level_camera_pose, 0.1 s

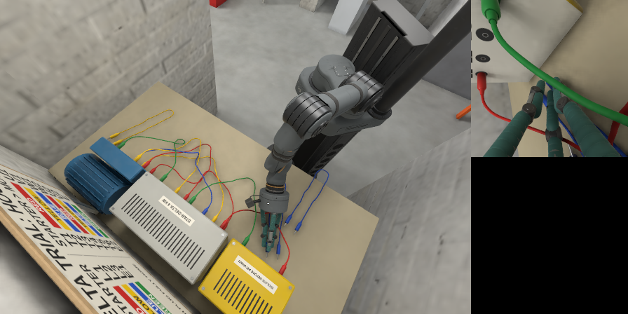R 138 811 56, -7 57 -82, -84 41 36, 16. Base. Camera 831, 2 90 45, 100 -3 0
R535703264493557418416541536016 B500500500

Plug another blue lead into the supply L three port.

R534703264493558419416541536000
